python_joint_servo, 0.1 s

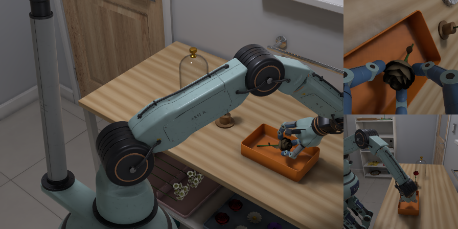R joints 28 56 71 40 73 -80, 524 -137 72, 0 65 -76, 87 38 32, 42, tips 0 -34 146, 22 14 146, -22 14 146. Torso joints 277. Base. Camera -596 -704 1134, 58 55 -61, 66 -75 -5
arm.servo_j([0.494, 0.986, 1.235, 0.699, 1.282, -1.399])
arm.gripper.move(0.042)
arm.move_thumb(0.000, -0.034, 0.146)
arm.move_index(0.022, 0.014, 0.146)
arm.move_middle(-0.022, 0.014, 0.146)
torso.move(0.277)
base.move(0.000, 0.000, 0.000)

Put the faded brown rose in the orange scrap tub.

arm.servo_j([0.500, 1.013, 1.217, 0.698, 1.277, -1.408])
arm.gripper.move(0.026)
arm.move_thumb(0.000, -0.031, 0.146)
arm.move_index(0.012, 0.010, 0.143)
arm.move_middle(-0.015, 0.011, 0.144)
